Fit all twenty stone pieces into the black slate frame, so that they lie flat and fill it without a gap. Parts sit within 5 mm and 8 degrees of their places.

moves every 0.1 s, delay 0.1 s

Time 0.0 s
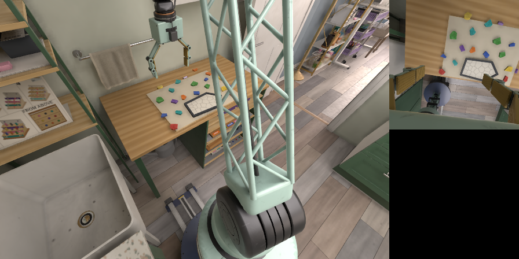C551 R471621443500600500580500560176e504467354

hold
B505500500
B516500500
B531499500
B544498500
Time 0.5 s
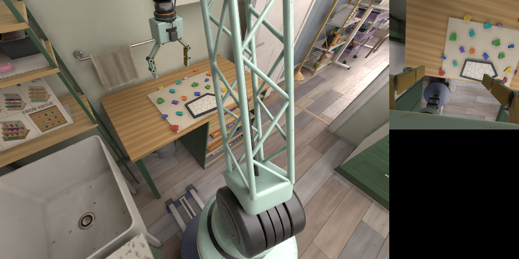C551 R470621443500600500580500560176e504467354

B552498500
B553499500
B548499500
B537499500
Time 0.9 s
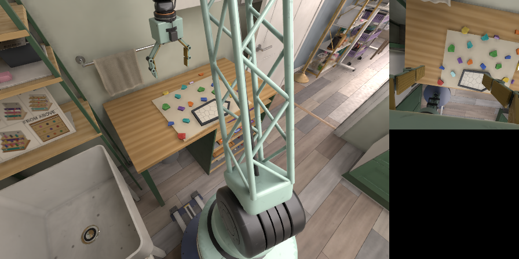C551 R471621443500600500580500560176e506467351

B522499500
hold
hold
hold
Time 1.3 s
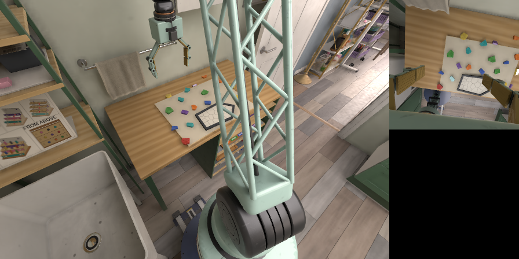C551 R471621443500600499580500560176e504467354

hold
hold
hold
R515504503
R531509505
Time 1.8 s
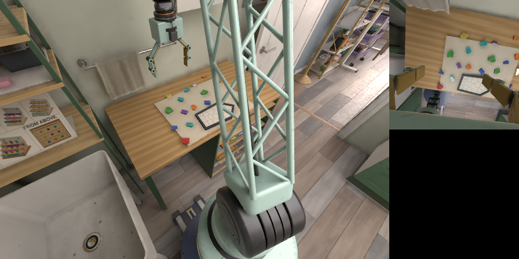C551 R471621443500600500580500560176e504467354

R545512508
R549513509
R552514509
R552514509
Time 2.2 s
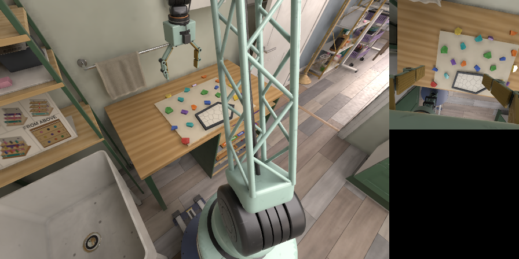C551 R487625446499600500580501560176e512467357

R548513509
R542512507
R532509505
R522506504
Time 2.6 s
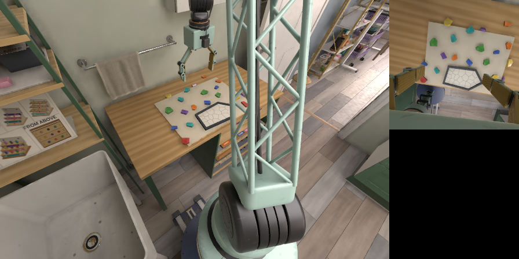C551 R507631449498600499580502560176e521469361

R511503502
hold
hold
hold
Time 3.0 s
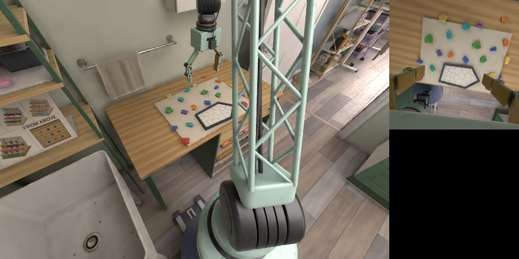C551 R513633450499600500580501560176e524470363

hold
R495510487500504500460
R490521473500507500460
R485530462500510500460
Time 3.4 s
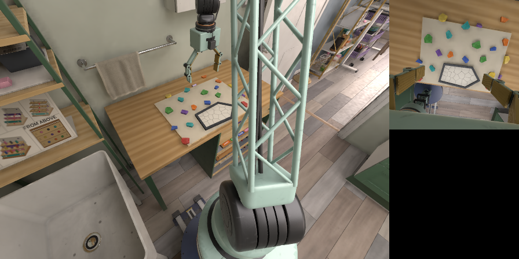C551 R512633450500600500580500560176e523470363

R482533457500512500460
R482535454500513500460
R482535453500512500460
R483535453499512500460
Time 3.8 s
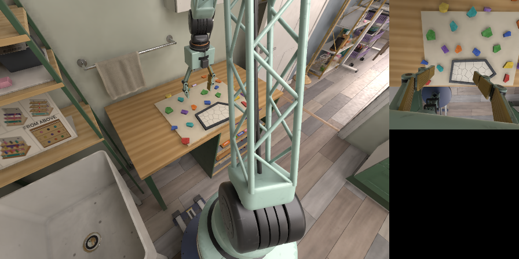C551 R505648431500600501590499544120e518469361

R482536454499512501460
R482536455499513501468
R482535454499513501500
R482535454498512501500
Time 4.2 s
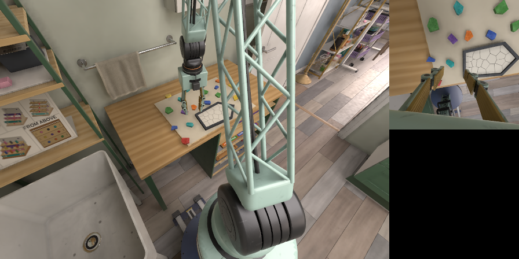C551 R498663412501600501596499527062e510471363

R483535454499512501500
R484533458499511501500
R486529462499510501500
R490522472498508500500
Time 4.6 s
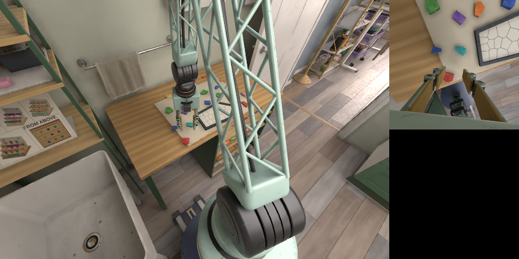C551 R491676395501600501599499511059e499478368

R494514481499505500500
R497507491499503500500
hold
hold
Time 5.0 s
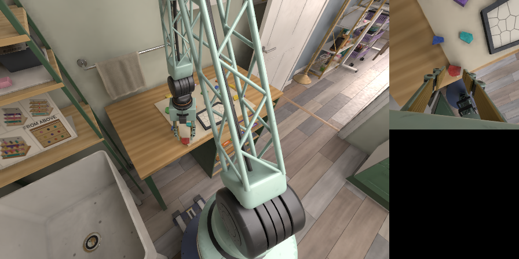C551 R487684384500600501600500501059e492483371

hold
hold
R500507500500499500500
R500514499
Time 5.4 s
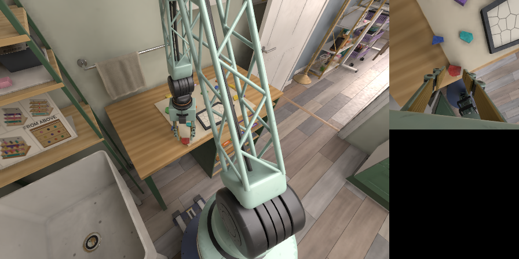C551 R487685384500600500600500500059e492483371

R500515500
R500510500
R500504500
hold
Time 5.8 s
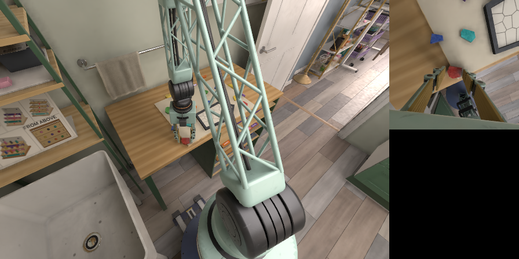C551 R487690384500600500600500501059e490487376

hold
R500500500500500500474
hold
hold
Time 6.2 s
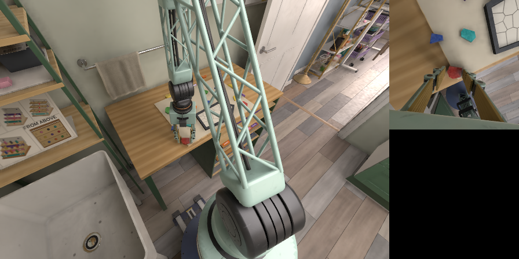C551 R487690384500600500600500501059e490488376

hold
hold
hold
hold
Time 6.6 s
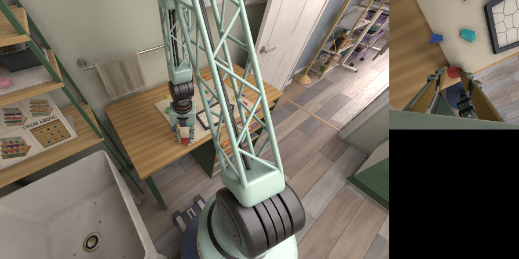C551 R487690384500600500600500501047e490488376

hold
R500490500
R502480502
R514477513500501500500
R528483528500503500500
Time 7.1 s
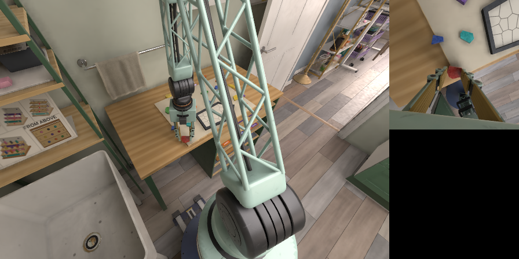C551 R487686384500600500600500501047e492484373

R541489540499505500500
R547491546500506500500
R551495549501506499500
R551498549501505498500
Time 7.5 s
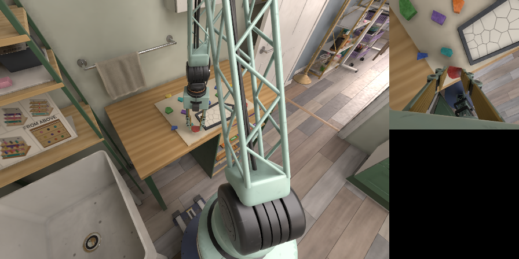C551 R502680399499600499600501496047e509480374

R552500549502505497500
R552500549502505498500
R551500548502506498500
R551501548502506498500
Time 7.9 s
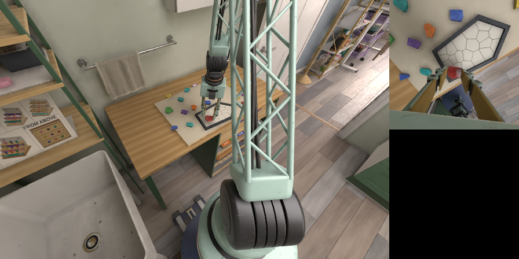C551 R525679422498600499599502487047e527484381

R551503549502505497500
R551503549502505497500
R547504545502505498500
R541504540502504498500
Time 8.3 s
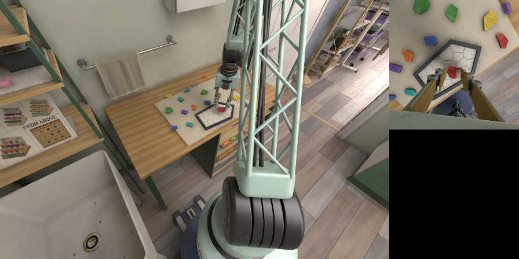C551 R543680439498600498598501480047e542490388

R531505530502503498500
R522506521502503498500
R511507511
R504507504
